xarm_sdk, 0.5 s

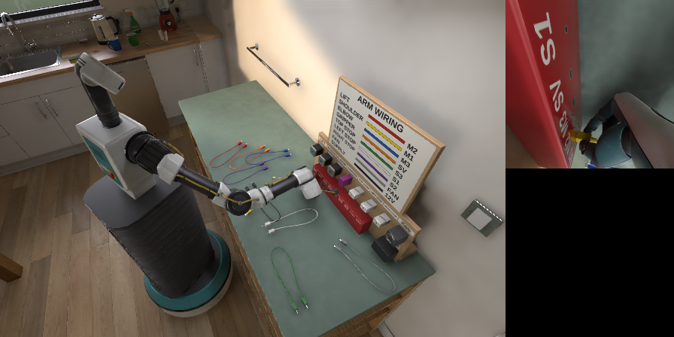R 562 -526 42, 89 45 -10, -12 2 -99, 1, tips 14 35 124, 16 58 126, 6 45 62, -11 43 56, -22 42 51. Base. Camera -275 -898 1039, 51 47 -72, 62 -78 -6
arm.set_servo_cartesian([561.7, -525.8, 41.5, -95.6, 4.2, -63.4])
arm.set_gripper_position(9)
arm.move_thumb(14.4, 35.4, 123.7)
arm.move_index(15.6, 58.2, 126.3)
arm.move_middle(6.5, 44.7, 62.3)
arm.move_ring(-10.5, 43.2, 55.7)
arm.move_little(-22.1, 41.6, 50.6)
base.move(0.0, 0.0, 0.0)

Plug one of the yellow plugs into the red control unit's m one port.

arm.set_servo_cartesian([563.9, -523.6, 43.6, -95.2, 3.8, -63.5])
arm.set_gripper_position(128)
arm.move_thumb(14.9, 26.0, 123.7)
arm.move_index(14.6, 68.0, 124.3)
arm.move_middle(6.5, 43.7, 67.6)
arm.move_ring(-10.5, 41.9, 61.0)
arm.move_little(-21.2, 39.5, 55.8)
base.move(0.2, -0.1, 0.0)
